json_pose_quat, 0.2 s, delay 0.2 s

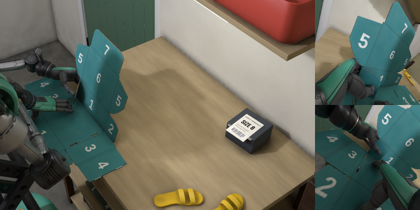R 284 66 797, 2 1 -100, 100 -2 2, 96, tips 15 -36 106, 21 129 107, 4 131 108, -13 131 105, -30 124 84. L 430 81 854, -4 -94 -35, -100 5 -1, 34, tips 15 -21 124, 21 -75 125, 4 -64 125, -12 -66 121, -27 -68 109. Base. Camera -81 -1133 1978, 43 59 -68, 81 -58 0
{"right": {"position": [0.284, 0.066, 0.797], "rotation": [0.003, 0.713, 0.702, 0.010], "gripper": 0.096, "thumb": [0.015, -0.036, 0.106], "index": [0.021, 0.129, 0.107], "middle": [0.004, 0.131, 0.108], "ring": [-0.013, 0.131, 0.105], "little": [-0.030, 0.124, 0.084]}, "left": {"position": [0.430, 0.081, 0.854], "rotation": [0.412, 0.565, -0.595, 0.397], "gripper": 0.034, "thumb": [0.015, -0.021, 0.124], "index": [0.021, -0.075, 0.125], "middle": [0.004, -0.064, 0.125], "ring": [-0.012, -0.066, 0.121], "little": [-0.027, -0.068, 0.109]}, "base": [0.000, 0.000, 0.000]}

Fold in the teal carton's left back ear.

{"right": {"position": [0.280, 0.065, 0.784], "rotation": [-0.022, 0.711, 0.702, -0.017], "thumb": [0.015, -0.037, 0.106], "index": [0.021, 0.130, 0.108], "middle": [0.005, 0.110, 0.119], "ring": [-0.013, 0.131, 0.104], "little": [-0.031, 0.125, 0.083]}, "left": {"position": [0.431, 0.081, 0.853], "rotation": [0.411, 0.565, -0.595, 0.397], "gripper": 0.015, "thumb": [0.015, -0.032, 0.122], "index": [0.021, -0.067, 0.124], "middle": [0.004, -0.055, 0.124], "ring": [-0.012, -0.061, 0.121], "little": [-0.028, -0.062, 0.109]}}
